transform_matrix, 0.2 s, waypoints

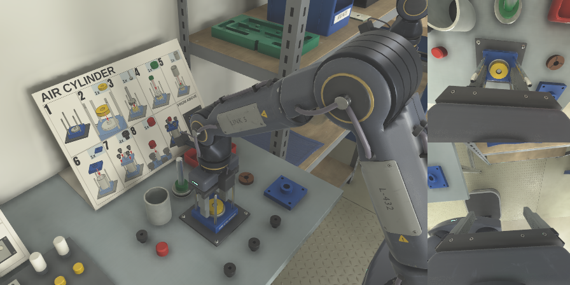R 329 -235 207, 0 0 -100, 0 -100 0, 110. L 501 194 48, 0 0 -100, 0 -100 0, 54. Base. Camera 141 588 650, 53 -58 -62, -74 -67 -1
right matrix: 1.000 0.000 -0.002 0.329 0.000 -1.000 0.000 -0.235 -0.002 0.000 -1.000 0.207; gripper: 0.110
left matrix: 1.000 0.001 0.004 0.501 0.001 -1.000 0.004 0.194 0.004 -0.004 -1.000 0.048; gripper: 0.054
base: 0.000 0.000 0.000

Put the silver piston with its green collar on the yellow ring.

right matrix: 1.000 0.000 -0.001 0.329 0.000 -1.000 0.000 -0.235 -0.001 0.000 -1.000 0.206
left matrix: 1.000 0.005 0.001 0.501 0.005 -1.000 0.000 0.194 0.001 0.000 -1.000 0.077
